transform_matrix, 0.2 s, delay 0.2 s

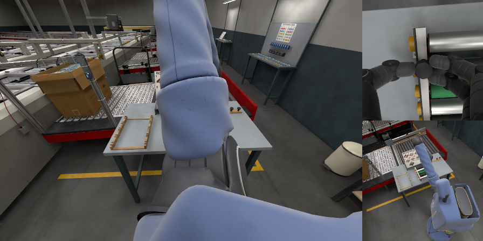R 116 -775 99, 0 1 -100, 98 20 0, 20, tips 0 -23 157, 15 19 159, -15 20 159. Base. Head -74 37. Camera 76 -93 654, 22 -77 -60, -96 -28 0
matrix: -0.198 0.980 0.001 0.116 0.980 0.198 0.008 -0.775 0.008 0.002 -1.000 0.099; gripper: 0.020; thumb: 0.000 -0.023 0.157; index: 0.015 0.019 0.159; middle: -0.015 0.020 0.159
base: 0.000 0.000 0.000
head: -1.288 0.640

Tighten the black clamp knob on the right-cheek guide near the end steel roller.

matrix: 0.566 0.824 -0.003 0.119 0.824 -0.566 0.010 -0.773 0.006 -0.008 -1.000 0.098; gripper: 0.005; thumb: 0.000 -0.006 0.148; index: 0.015 0.006 0.153; middle: -0.015 0.006 0.152
head: -1.287 0.640
